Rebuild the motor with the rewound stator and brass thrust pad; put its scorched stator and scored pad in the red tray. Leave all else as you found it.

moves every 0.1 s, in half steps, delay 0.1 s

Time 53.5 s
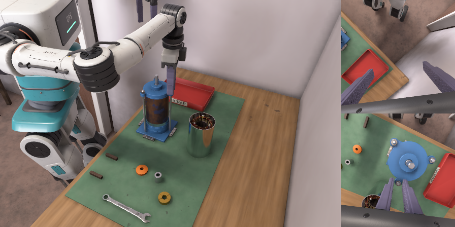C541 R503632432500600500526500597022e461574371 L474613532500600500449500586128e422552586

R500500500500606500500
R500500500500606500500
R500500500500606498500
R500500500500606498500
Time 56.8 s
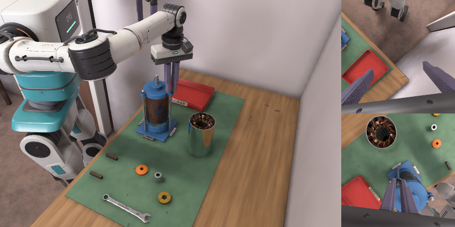C541 R503632432500600500412500452012e460567371 L474613532500600500449500586128e422552586

R500500500500390500500
R500500500500390500500
R500500500500390500500
R500500500500390500500
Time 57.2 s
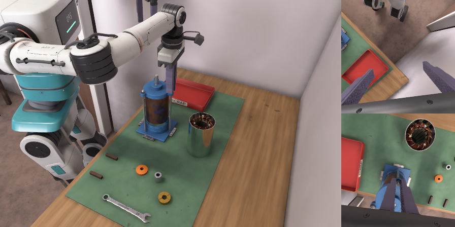C541 R503632432500600500476500403012e460570371 L474613532500600500449500586128e422552586

R500500500500390500500
R500500500500390500500
R500500500500390500500e500500500
R500500500500390500500
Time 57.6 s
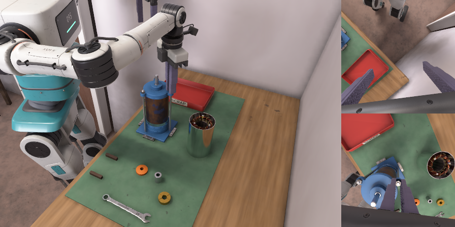C541 R503632432500600500557500418012e461572371 L474613532500600500449500586128e422552586

R500500500500390500500
R500500500500390500500
R500500500498390500500
R500500500500390500500
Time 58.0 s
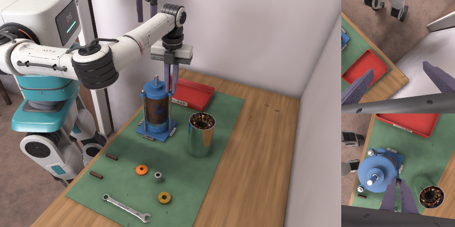C541 R503632432500600500599500487012e461573371 L474613532500600500449500586128e422552586

R500500500500390500500
R500500500500390500500
R500500500500390500500
R500500500500390500500
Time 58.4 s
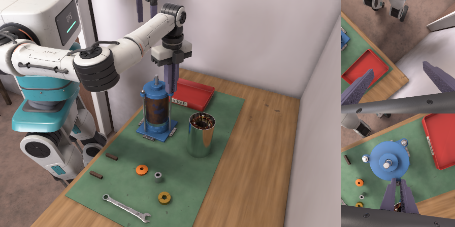C541 R503632432500600500576500565012e461574371 L474613532500600500449500586128e422552586

R500500500500390500500e500498500
R500500500500390500500
R500500500498390500500
R500500500498398500510
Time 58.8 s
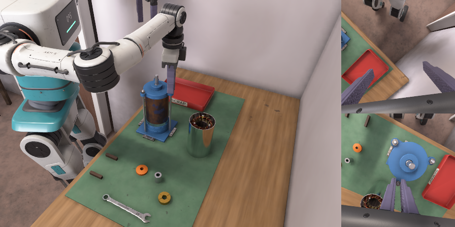C541 R503632432500600500502500600012e461575371 L474613532500600500449500586128e422552586

R500500500500438500500
R500500500500478500500
hold
hold
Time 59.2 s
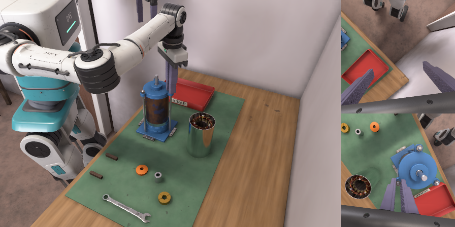C541 R503632432500600500455500589020e461575371 L474613532500600500449500586128e422552586

hold
hold
hold
R500500500500544500500
R500500500500590500500
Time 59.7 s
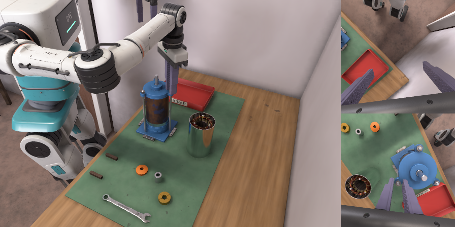C541 R503632432500600500459500591022e461575371 L474613532500600500449500586128e422552586

R500500500500606500500
R500500500500606500500
R500500500500606500500e498492498
R500500500500606500500
